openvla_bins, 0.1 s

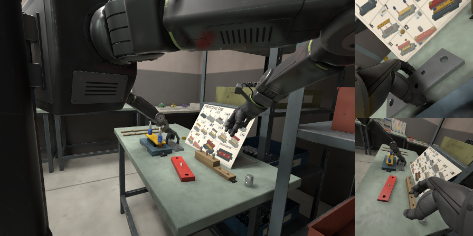R 182 46 582, -41 89 19, 9 -17 98, 40, tips 12 13 105, 20 65 106, 5 66 106, -8 34 55, -17 33 50. L -34 168 1096, -3 98 18, -88 5 -47, 62, tips 12 -2 105, 20 -77 106, 5 -76 105, -9 -34 55, -18 -33 50. Base. Camera 372, 4 -98 -18

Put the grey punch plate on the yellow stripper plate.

128 128 128 128 128 128 127 128 128 128 128 128 128 128 128 128 128 128 128 128 128 128 128 128 128 128 128 128 172 128 127 128 128 129 128 128 129 128 128 128 128 128 128 128 128 128 128
